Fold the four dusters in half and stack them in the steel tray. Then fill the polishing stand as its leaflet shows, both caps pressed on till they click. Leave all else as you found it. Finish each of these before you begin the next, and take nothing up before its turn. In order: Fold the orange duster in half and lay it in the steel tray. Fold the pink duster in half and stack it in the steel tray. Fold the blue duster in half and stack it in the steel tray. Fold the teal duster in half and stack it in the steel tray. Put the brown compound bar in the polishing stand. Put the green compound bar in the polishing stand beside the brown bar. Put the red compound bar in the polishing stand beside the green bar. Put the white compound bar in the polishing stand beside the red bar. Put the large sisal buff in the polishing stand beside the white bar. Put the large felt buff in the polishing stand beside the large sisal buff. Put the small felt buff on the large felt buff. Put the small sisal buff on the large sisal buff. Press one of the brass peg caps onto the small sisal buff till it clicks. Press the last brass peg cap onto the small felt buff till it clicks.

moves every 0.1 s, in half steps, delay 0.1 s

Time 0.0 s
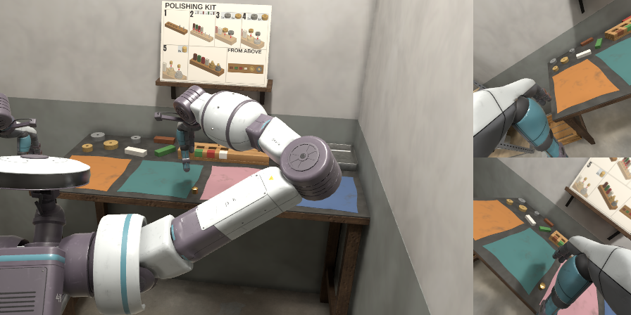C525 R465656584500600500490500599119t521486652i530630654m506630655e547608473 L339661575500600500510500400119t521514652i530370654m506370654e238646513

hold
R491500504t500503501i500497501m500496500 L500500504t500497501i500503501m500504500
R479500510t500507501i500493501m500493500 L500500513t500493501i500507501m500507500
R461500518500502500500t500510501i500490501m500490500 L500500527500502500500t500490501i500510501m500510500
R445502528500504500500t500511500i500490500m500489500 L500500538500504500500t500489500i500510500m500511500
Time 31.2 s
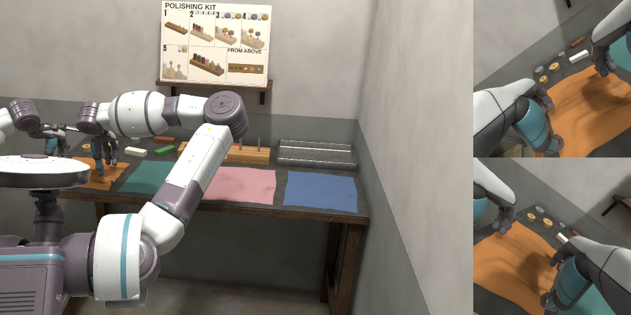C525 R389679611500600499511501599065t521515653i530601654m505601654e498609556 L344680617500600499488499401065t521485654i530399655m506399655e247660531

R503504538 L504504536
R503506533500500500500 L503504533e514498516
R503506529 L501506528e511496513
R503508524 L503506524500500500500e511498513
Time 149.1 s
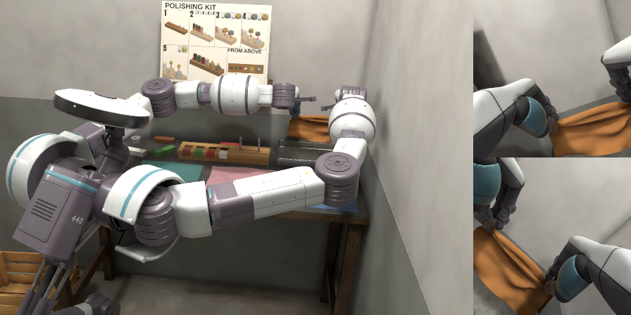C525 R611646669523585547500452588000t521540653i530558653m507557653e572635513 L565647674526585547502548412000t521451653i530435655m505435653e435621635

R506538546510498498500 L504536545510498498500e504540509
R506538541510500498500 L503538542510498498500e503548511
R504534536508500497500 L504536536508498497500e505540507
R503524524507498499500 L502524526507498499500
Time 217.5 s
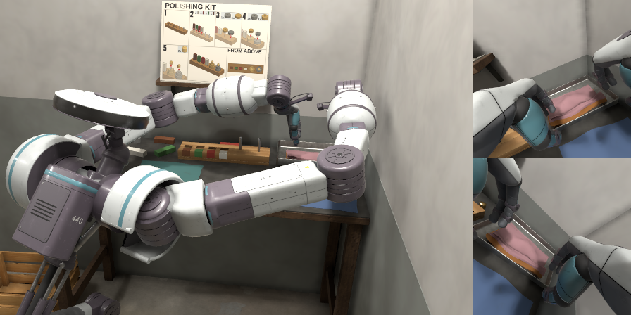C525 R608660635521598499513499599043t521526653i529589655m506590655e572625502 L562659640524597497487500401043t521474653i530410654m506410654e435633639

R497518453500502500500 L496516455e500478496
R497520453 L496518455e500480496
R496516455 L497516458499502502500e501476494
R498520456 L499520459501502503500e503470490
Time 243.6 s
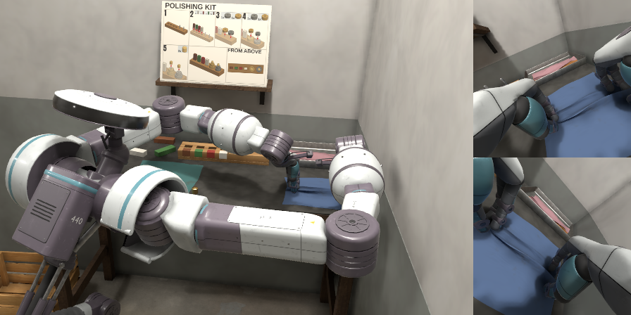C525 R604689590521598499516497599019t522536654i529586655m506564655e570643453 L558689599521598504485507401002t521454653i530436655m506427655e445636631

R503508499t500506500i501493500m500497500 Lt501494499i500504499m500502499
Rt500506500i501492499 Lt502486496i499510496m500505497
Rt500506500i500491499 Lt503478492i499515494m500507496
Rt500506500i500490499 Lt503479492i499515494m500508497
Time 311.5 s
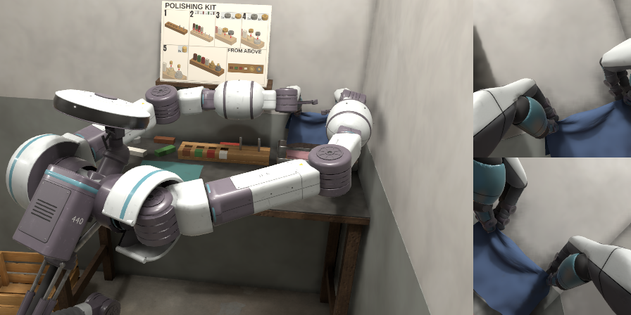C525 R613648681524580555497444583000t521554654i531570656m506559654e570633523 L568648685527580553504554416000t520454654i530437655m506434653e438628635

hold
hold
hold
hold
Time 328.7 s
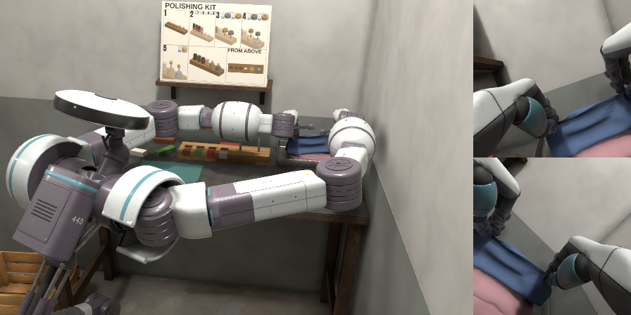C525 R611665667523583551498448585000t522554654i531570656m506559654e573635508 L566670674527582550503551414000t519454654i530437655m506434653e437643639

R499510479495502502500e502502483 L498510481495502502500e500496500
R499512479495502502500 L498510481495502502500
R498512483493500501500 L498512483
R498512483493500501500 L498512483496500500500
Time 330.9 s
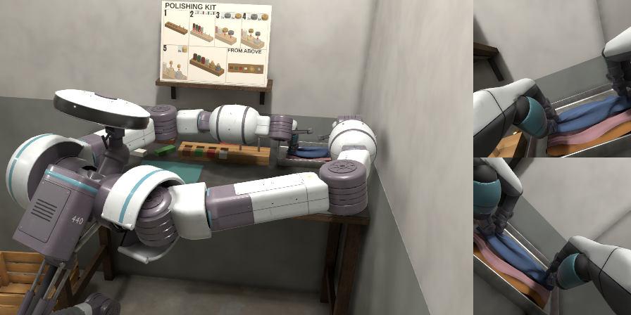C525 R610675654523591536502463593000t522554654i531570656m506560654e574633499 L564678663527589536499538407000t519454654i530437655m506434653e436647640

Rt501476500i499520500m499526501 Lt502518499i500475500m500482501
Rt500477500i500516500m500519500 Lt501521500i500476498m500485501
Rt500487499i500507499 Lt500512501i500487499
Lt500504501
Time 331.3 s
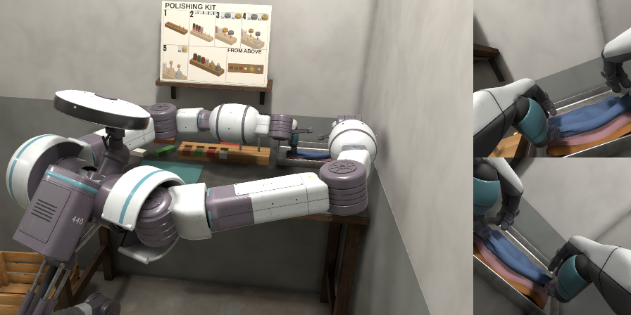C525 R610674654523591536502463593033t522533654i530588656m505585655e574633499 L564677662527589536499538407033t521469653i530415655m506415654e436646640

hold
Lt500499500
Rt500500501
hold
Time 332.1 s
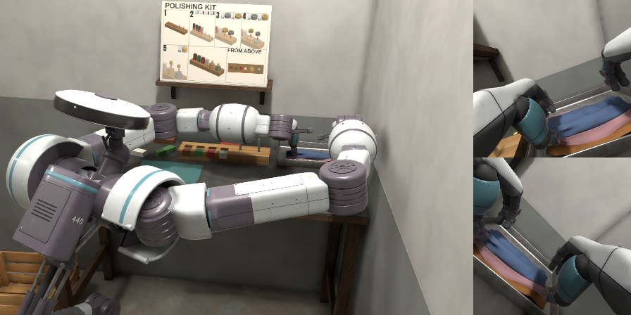C525 R610674654523591536502463593041t522527654i530589654m506589655e574633499 L564677662527589536499538407041t521473653i530411655m506411654e436646640

R499482497495502502500 L500480496495500502500
R498476495493502501500 L499474493493502501500
R498472495491502500500 L497470492491502500500
R497470496488502501500 L497466492488502501500
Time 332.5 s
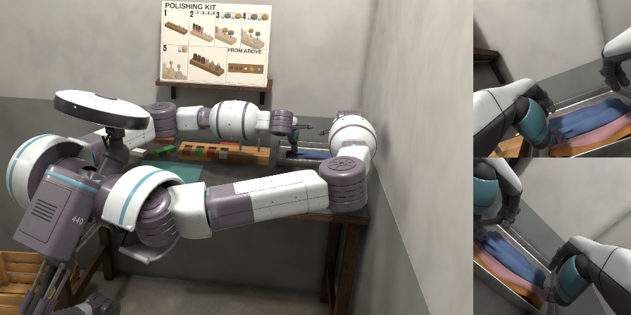C525 R610671653523592532504466594041t522528654i530589654m506589655e573631500 L564674661526591533498535406041t521473653i530411655m506411654e436644640

R497468496484504501500 L499464493486504502500
R500470496481504502500 L500464491483506502500e498478499
R499468497481504502500 L498464490481504502500e496476498
R499470497481504502500 L498464490479504501500
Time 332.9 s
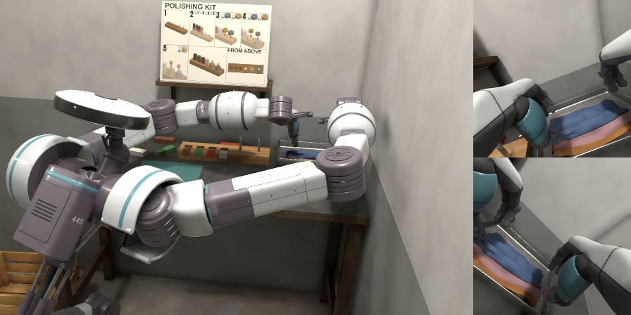C525 R610664651523595521506477597041t522528654i530589654m506589655e572625504 L564667659526594523495525403041t521473653i530411655m506411654e436641640

R497470496481504502500 L498466490479506502500
R499474497481504502500 L498466490480506503500
R500474500481504502500 L500468491483504502500e503480495
R499478497484504501500 L500474491484504501500e497472496
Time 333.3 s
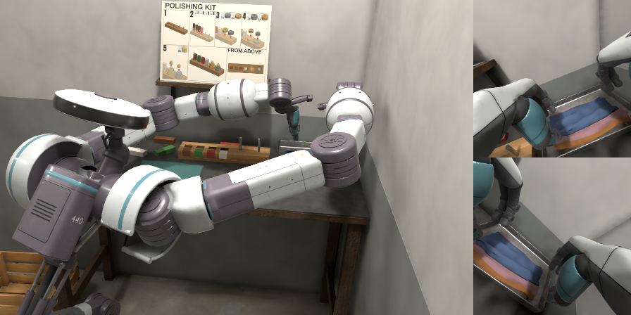C525 R609658650522597508509490599041t522528654i530589654m506589655e569619511 L563659656524597507491510401041t521473653i530411655m506411654e436637639

R499484497488502501500 L499480493488504501500e499474497
R500488500493502501500 L498484495493502501500e499478497
R500496500 Le498488499
hold
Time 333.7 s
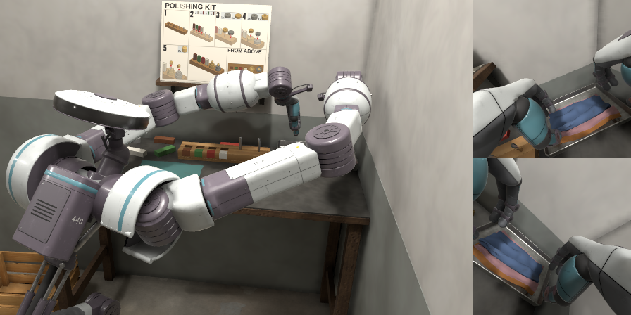C525 R609655649521598498511499599041t522528654i530589654m506589655e567615516 L563655654523597498489501401041t521473653i530411655m506411654e436632638

R501500498498500499500
R500500500
hold
hold
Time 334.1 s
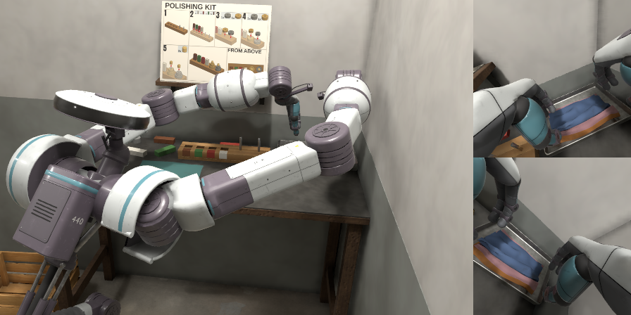C525 R609654649521598497512501599041t522528654i530589654m506589655e566615517 L563654654524597498489500401041t521473653i530411655m506411654e435631638

hold
L493496496
L484494492502502501500
L472490488505506503500
L464488484507508504500
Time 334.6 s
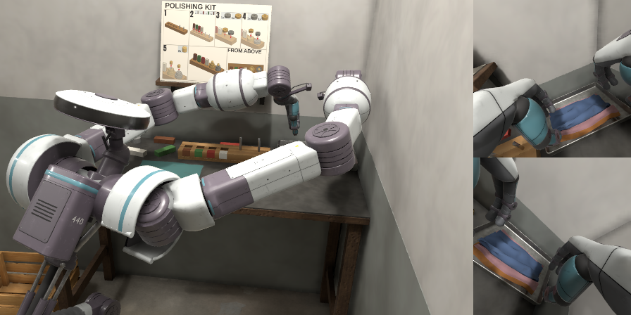C525 R609654649521598497512500599041t522528654i530589654m506589655e566615517 L562654653523597498488501401041t521473653i530411655m506411654e434631639

L455486479507510504500
L450488474507510504500
L448490473507510504500e457486523
L448490473506510505500
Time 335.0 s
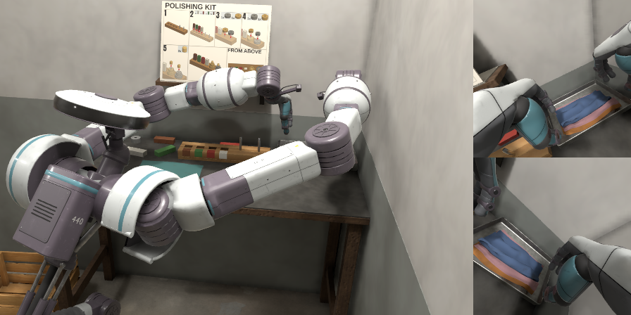C525 R609654649521598497511500599041t522528654i530589654m506589655e566615517 L552651649522598503481507402041t521473653i530411655m506411654e426631644

L447490475508510506500
L448496473508510506500
L450500474508512506500
L449502476506512505500
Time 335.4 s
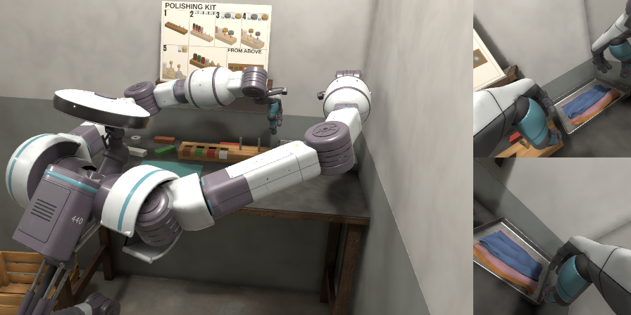C525 R609654649521598497512500599041t522528654i530589654m506589655e566614517 L541649644519598508474513404041t521473653i530411655m506411654e417628649

L447502475508512506500e458492517
L447504473508512506500e456490516
L448504473509512505500e459496515
L448506473509512505500e462496512
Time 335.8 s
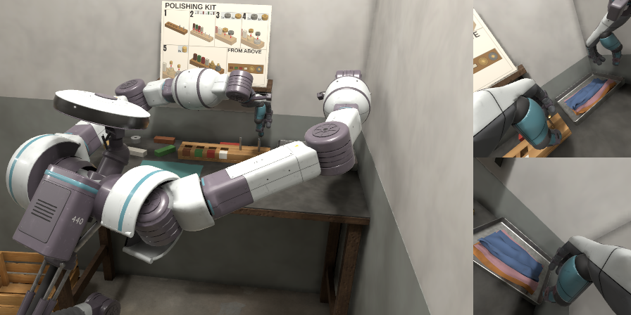C525 R609654649521598497511501599041t522528654i530589654m506589655e566615517 L529650639517598513465518408041t521473653i530411655m506411654e408627653

L447510475508512506500e460498513
L449510476508512506500e463496510
L454510476508512506500e466498509
L459510479506510505500e471500508
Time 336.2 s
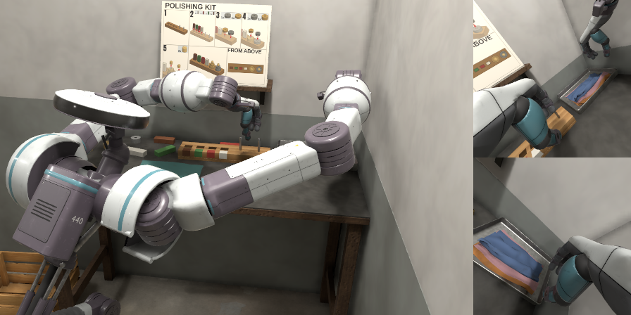C525 R609654649521598497511500599041t522528654i530589654m506589655e566615517 L518651633515597519456524413041t521473653i530411655m506411654e399627656

L470508484504506505500e479498505
L480506490503504504500
L491502495
hold
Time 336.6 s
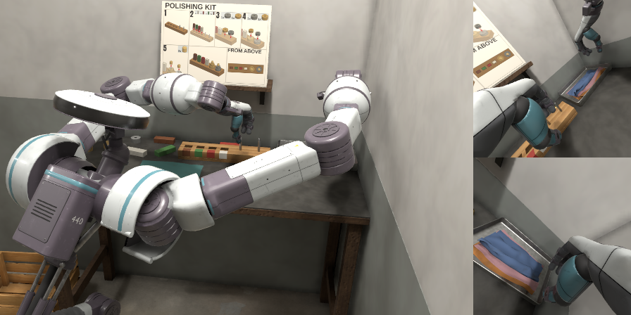C525 R609654649521598497511500599041t522528654i530589654m506589655e566615517 L511653630514597522450526417041t521473653i530411655m506411654e394627657

hold
hold
Rt500505500i500497500m500496500 L508500502498500499500
R501500503t500506500i500496500m500495500 L519500507496498498500
R502502505t500506500i500496500m500495500 L530500516496494498500
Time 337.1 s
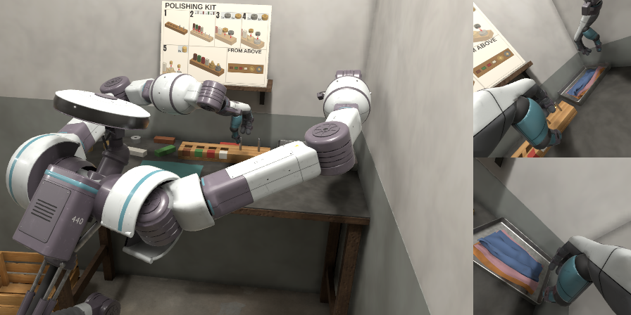C525 R609654649521598497512500599039t522528654i530588654m506588655e566615517 L511653630514597522450526417041t521473653i530411655m506411654e394627657

R501504507i500496500m500496500 L539500520495492497500
R501504507t500501499i499500500m500499499 L547500522493492496500e531502491
R500504509t500506498i500497499m500498499 L550500526493492496500e534504491
R499504511502500501500t499501500i500499500m500499500 L552500527493490496500e537506490
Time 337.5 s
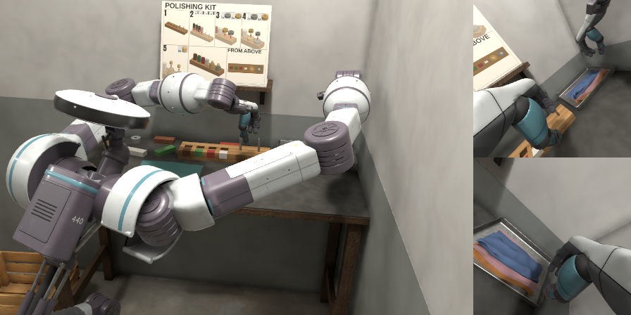C525 R609655650521598497512501599028t522534653i530584654m506582654e566615518 L519653634514597518455522414041t521473653i530411655m506411654e400628656

R501508512t500501500m500500501 L551502528491490495500e538504488
R502510510t500507498i500495499m500498499 L551502528491490495500
R502510510t501516495i500489497m500494498 L548502529494490495500
R501510512t500497501i500499501m500499500 L548502529494490495500
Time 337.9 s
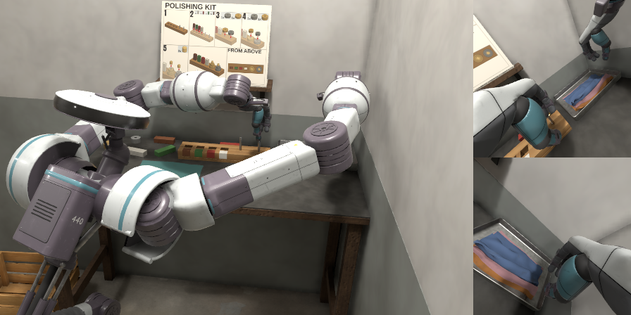C525 R609656653521598498511500599024t522537653i530582654m506582654e566615520 L531653639515598512462517409041t521473653i530411655m506411654e408629653

R500510513m500502501 L548502529491490495500
R500510513i500506502 L545504530491490495500
R500510513500498500500 L545504530494490495500e532502485
R500510513 L544504532496490495500e533500483
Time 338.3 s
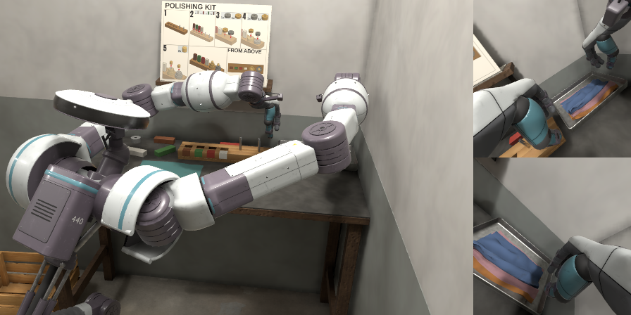C525 R610658655521598498512500599024t522536653i530580655m506581654e565616523 L541654645517598507469512406041t521473653i530411655m506411654e416631650

R502512514500500500500 L546506533496490495500e536504483
R502514517 L548514534494490495500e539510482
R501518521 L551522537494490495500e540510480
R501516521498500499500 L549526536496490495500
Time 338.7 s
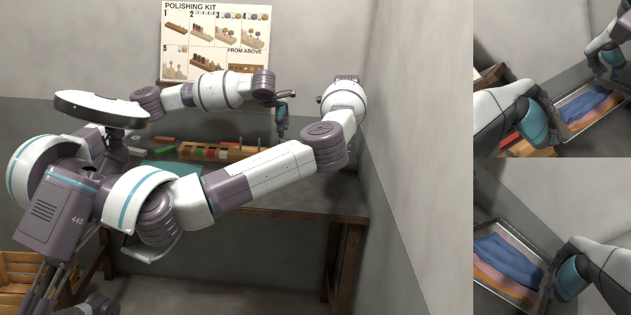C525 R610661658520598498511500599026t522535653i530581655m506581654e564618527 L551656652519598503477507403041t521473653i530411655m506411654e424632646

R500520518 L543532534496490495500
R500522518 L536536530496490495500
R501526516 L529538526496490495500
R500530513499500502500e500522513 L519540521497492496500
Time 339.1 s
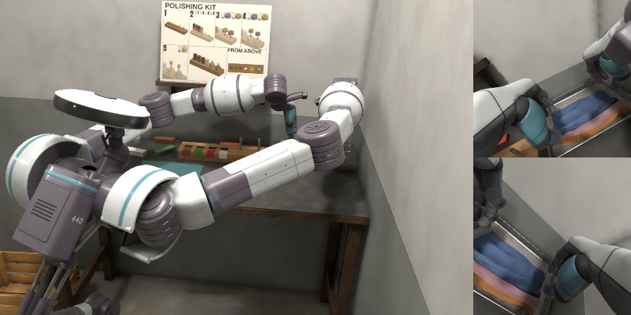C525 R610665663521598497511501599026t522535653i530581655m506581654e563619531 L561662659521598500485503401041t521473653i530411655m506411654e432636641

R502534510497502501500 L509544514498496499500
R503538508 L504544509497498501500
R501536507498500499500 L502544505e501518503
R498532504 L501536503
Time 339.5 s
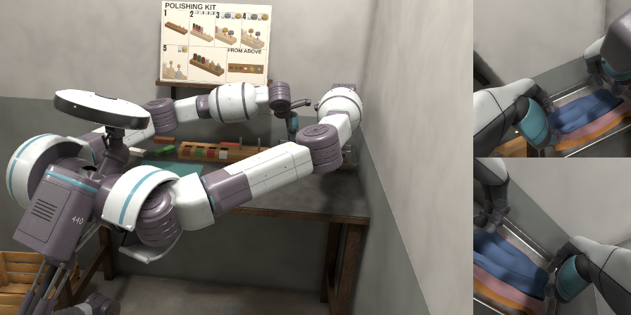C525 R610672665520598495512502599026t522535653i530581655m506581654e563623534 L564672663521598498488500401041t521473653i530411655m506411654e435641640

R499522502 L499524502500500500500
R500510500 L500512500
hold
R500500500
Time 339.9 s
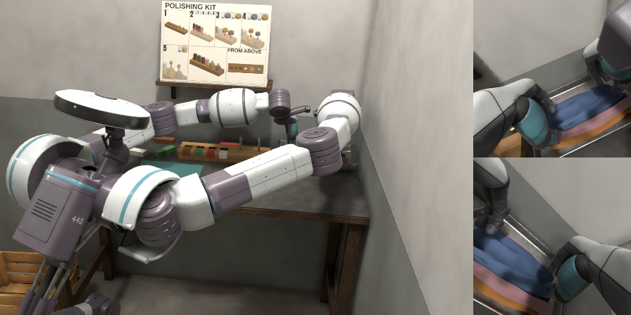C525 R610677666520598495512503599026t522535653i530581655m506581654e563625535 L564677663521598498489500401041t521473653i530411655m506411654e434644641

hold
R500502500 L500502500
R498510499 L500508500499500502500
R497518496 L497514501
R497524496 L499518502
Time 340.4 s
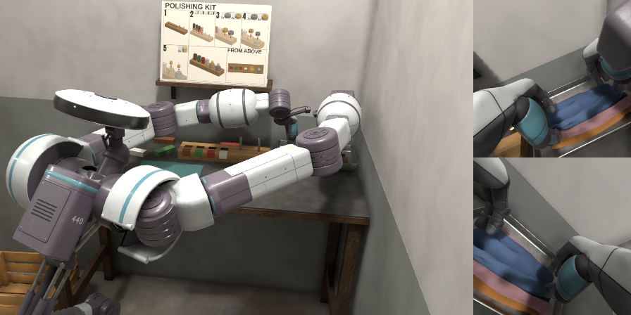C525 R610678666520598495512503599026t522535653i530581655m506581654e563625535 L564678663521598497489500401041t521473653i530411655m506411654e435644641

R497524496 L499518502
R497524496 L500516500
R498522495 L498514499
R499514497 L500508500
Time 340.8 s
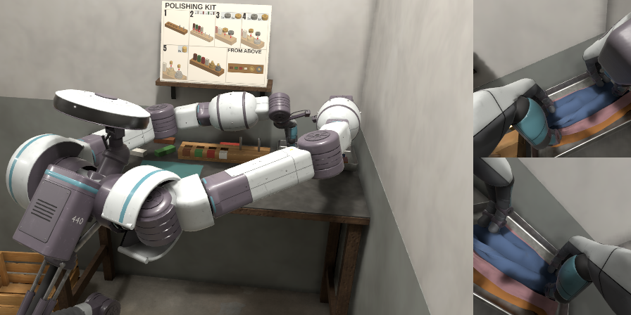C525 R609683665520598495511503599026t522535653i530581655m506581654e564627533 L564682663521598497489500401041t521473653i530411655m506411654e434646641

L500504500
hold
hold
Rt500503500i500499500m500499500 Lt500498500i500501500m500501500
Rt500506500i500495500m500496500 Lt500495500i500505500m500504500
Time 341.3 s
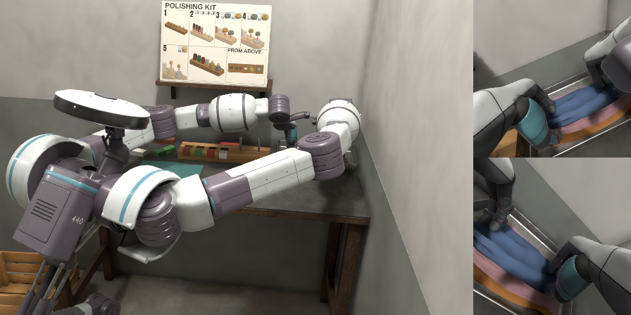C525 R609685664520598495511503599026t522535653i530581655m506581654e565627533 L563683663521598497489500401041t521473653i530411655m506411654e434647641

Rt500506500m500495500 Lt500494500m500505500
Rt500506500i500494500m500495500 Lt500495500i500505500m500505500
Rt500505500i500494500m500495500 Lt500495500i500505500m500505500
Rt500505500i500494500m500495500 Lt500496500i500505500m500505500
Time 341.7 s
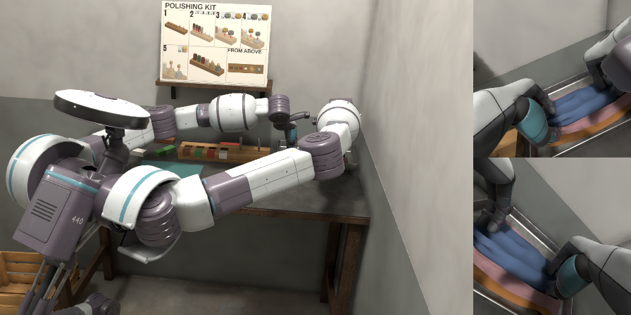C525 R609685664520598495511503599015t522541654i530576655m506577654e565627533 L563683663521598497489500401031t521467653i530416655m506416654e434647641

Rt500505500i500494500m500495500 Lt500496500i500505500m500505500
Rt500505500i500494500m500495500 Lt500496500i500505500m500505500
Rt500505500i500494500m500495500 Lt500495500i500505500m500505500
Rt499505500i500494500m500495500 Lt500495500i500505500m500505500
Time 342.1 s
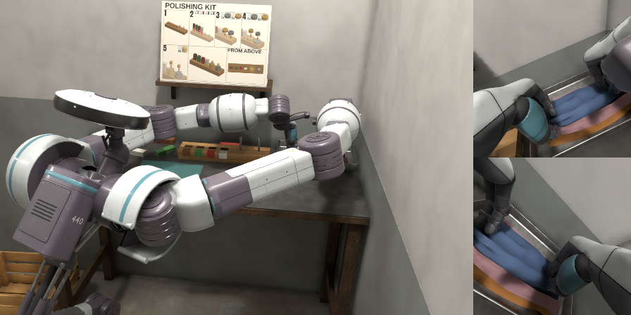C525 R609685664520598495511503599003t522547654i530569655m506571654e565627533 L563683663521598497489500401020t522462653i530422655m506422654e434647641

Rt499505500i500493499m500495500 Lt500495500i500506500m500505500
Rt500507500m500495500 Lt500495500i500506500m500505500
Rt500506499m500495500 Lt500495500i500506500m500505500
Rt501506498i500494498m500499499 Lt500495500i500506500m500505500
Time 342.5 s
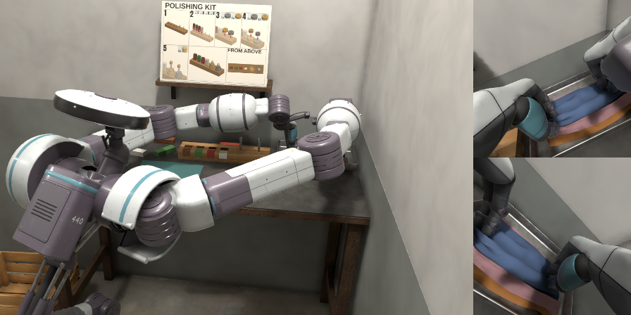C525 R609685664520598495511503599000t521550655i530564655m506565655e565627533 L563683663521598497489500401007t522456654i530429655m506428655e434647641

Rt501514495i499489496m500497498 Lt499495500i500506500m500505500
Rt502522492i499484494m501495497 Lt499495500i500507500m500505500
Rt503525490i498482493m501493497 Lt500493499i500507498m500506499
Lt500497499m500506499
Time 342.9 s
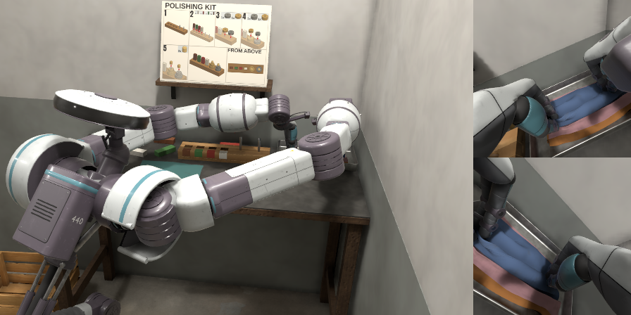C525 R609685664520598495511503599000t520552654i530564655m506562654e565627533 L563683663521598497489500401000t522454655i530433656m506433655e434647641

Lt501487496i500508497m500504498
Lt502477493i499512496m500505497
Lt503469490i499515494m500507496
Lt503469489
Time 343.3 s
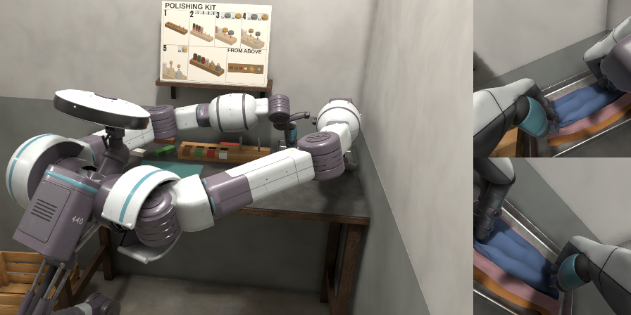C525 R609685664520598495511503599000t519552654i527563655m506561653e565627533 L563683663521598497489500401000t520457655i530438655m506436655e434647641

hold
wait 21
R500496500 L499496502502500501500
R499490497503500499500 L499490502
R499482497504500500500 L502484501504500500500
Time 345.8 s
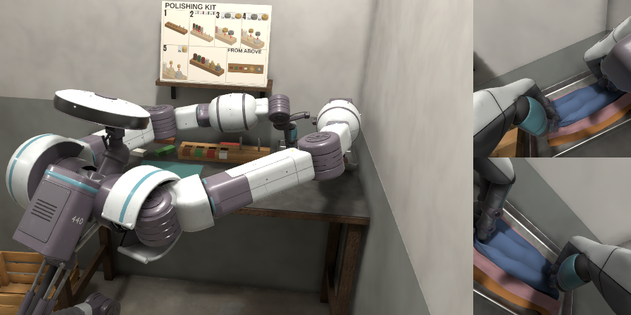C525 R609685664520598495511503599000t519552654i527563655m506561653e565627533 L563683663520598498489500401000t520454655i532437655m505437654e434647641

R502478496504500500500 L502480501504498500500
R502476496505500498500 L499480502504498500500e501482498
R502478496505500498500 L498480504505498498500e497482501
R499482497504498500500t503500500i503501500m500503501 L499484502
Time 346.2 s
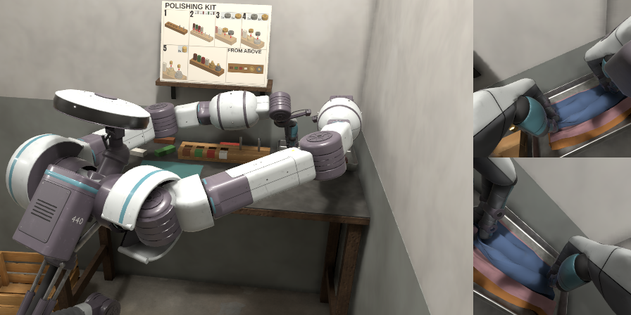C525 R609680664521598498511499599000t519552654i527563655m506561653e565626530 L564679664520598501489503401000t520454655i532437655m505437654e435644641

R501486498504498500500 L501490503503500499500
L501494503502500501500
R500500500t501500499i501499499
Rt501501499
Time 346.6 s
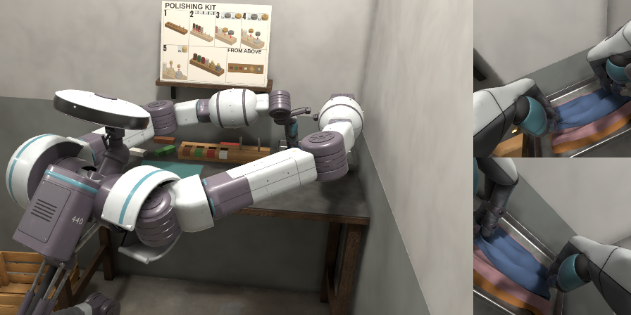C525 R610677664521598501511496599000t520551654i530566655m506564654e566625528 L564677664521598503490505401000t520454655i532437655m505437654e435643641

Rt501502499i500498499
Rt501504499i500497499
Rm500499500
hold
hold
Rt501502499i500498499
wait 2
Rt501503499i500497499
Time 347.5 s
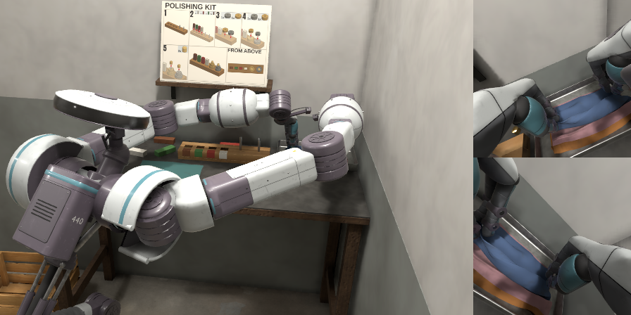C525 R609678664521598501511496599000t520551653i531565655m506563654e566625528 L564676664521598503490505401000t520454655i532437655m505437654e435643641

hold
Rt501499500i500502500m500504500 L500502500500502500500
R497500501497502501500t501489501i500512501m499514502 L498502499501506498500
R494502504495502502500t501481500i500517501m499522502 L497502501499512497500
R492502507495500502500t500482500i499517500m500516500 L497502501499514497500
R493504505496500500500t500489500i499510500 L497504501499516497500
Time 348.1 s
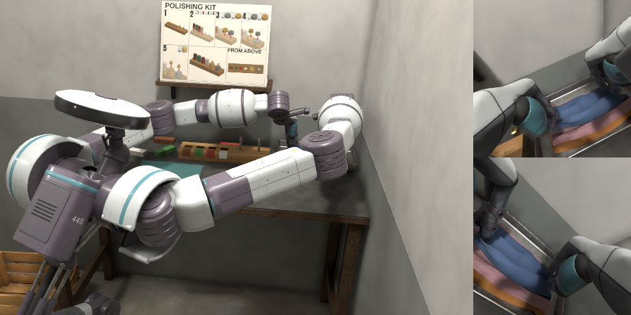C525 R609678664521598499511498599013t521542653i531575655m506576656e566625529 L563677664522598502485506401000t520454655i532437655m505437654e433643642

R494504504494502499500i499504499 L497504501499516497500
R495502502 L497504501498512499500
R494500504497500501500 L498502499498508499500
hold
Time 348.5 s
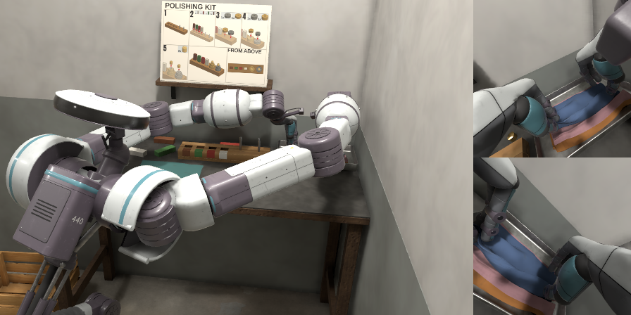C525 R607678665521598496512502599032t521531653i530584654m506584655e564624532 L563677664523597499475505403000t520454655i532437655m505437654e429645645

L500500500500502500500
hold
hold
hold
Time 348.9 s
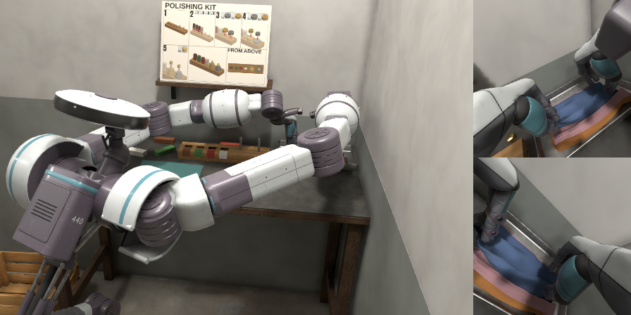C525 R607679665520598495512503599032t521531653i530584654m506584655e564624533 L563678664523597499473505404000t520454655i532437655m505437654e428646645

R500502500
R500506500
R500510500
R500512500
R500512500
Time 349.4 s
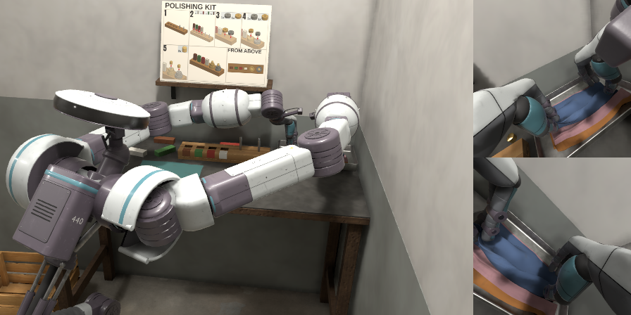C525 R607680665520598495512503599032t521531653i530584654m506584655e564624533 L563678664523597499473505404000t520454655i532437655m505437654e428646645

R500512500498500499500
R500510500
R499510502
R500512500
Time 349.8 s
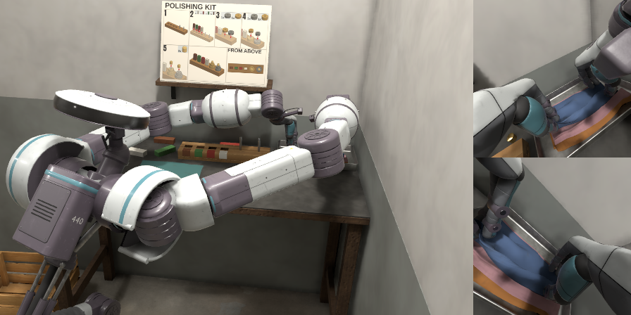C525 R607682665520598494512504599032t521531653i530584654m506584655e564625533 L563678664523597499473505404000t520454655i532437655m505437654e428646645

R500512500
R500512500
R500512500
R500512500
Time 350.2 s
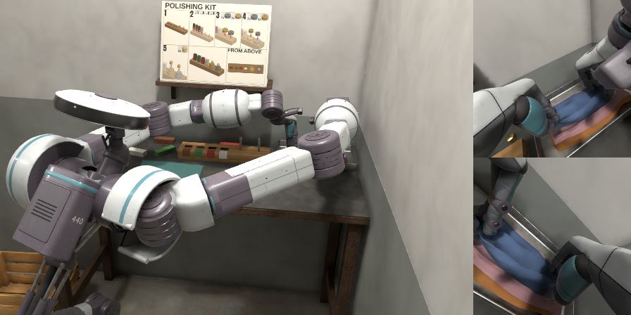C525 R607685665520598494512503599032t521531653i530584654m506584655e564626533 L563678664523597499473505404000t520454655i532437655m505437654e428646645

hold
hold
hold
Rt500505500i500498501m500496500
Rt500507500i500496501m500494500
